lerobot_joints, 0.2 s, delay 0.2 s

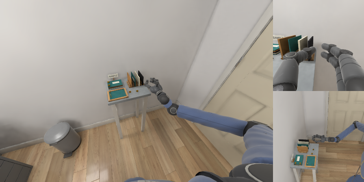R joints 35 57 -63 122 35 -36 134, 846 -237 95, 98 19 1, 19 -98 0, 16, tips 0 -20 176, 15 18 178, -15 18 178. Torso joints 564. Base. Camera 139 -18 589, 75 -10 -65, -13 -99 0
{"j1.pos": 35.0, "j2.pos": 56.5, "j3.pos": -63.2, "j4.pos": 122.2, "j5.pos": 35.3, "j6.pos": -36.3, "j7.pos": 134.1, "grip.pos": 10, "thumb_x.pos": 0.0, "thumb_y.pos": -19.8, "thumb_z.pos": 176.4, "index_x.pos": 15.2, "index_y.pos": 18.3, "index_z.pos": 178.0, "middle_x.pos": -15.2, "middle_y.pos": 18.3, "middle_z.pos": 178.0, "t1.pos": 564.1, "forward.pos": 0.0, "left.pos": 0.0, "turn_left.pos": 0.0}

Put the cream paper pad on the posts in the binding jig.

{"j1.pos": 34.9, "j2.pos": 49.9, "j3.pos": -64.6, "j4.pos": 121.0, "j5.pos": 39.1, "j6.pos": -38.2, "j7.pos": 127.3, "grip.pos": 11, "thumb_x.pos": 0.0, "thumb_y.pos": -19.9, "thumb_z.pos": 176.4, "index_x.pos": 15.2, "index_y.pos": 18.9, "index_z.pos": 177.8, "middle_x.pos": -15.2, "middle_y.pos": 18.9, "middle_z.pos": 177.8, "t1.pos": 563.1, "forward.pos": -0.2, "left.pos": 0.1, "turn_left.pos": 0.0}
